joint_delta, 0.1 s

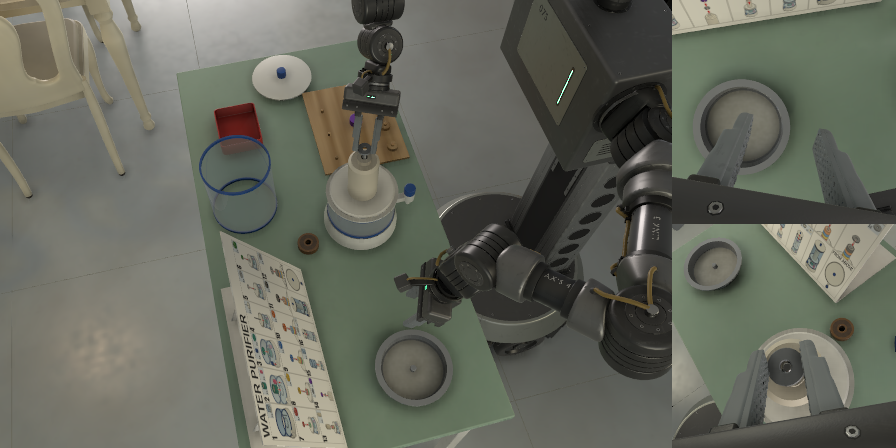R joints 104 24 -104 119 -42 -13 118, 500 10 1020, 28 58 -77, 91 -42 0, 27. L joints 109 60 -117 123 -60 -10 127, 497 348 942, 32 -13 -94, -38 -92 0, 50. Torso joints 725. Camera 750 748 2077, -12 -47 -87, -97 25 0

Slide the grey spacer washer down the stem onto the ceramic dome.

R492499498500502492496491
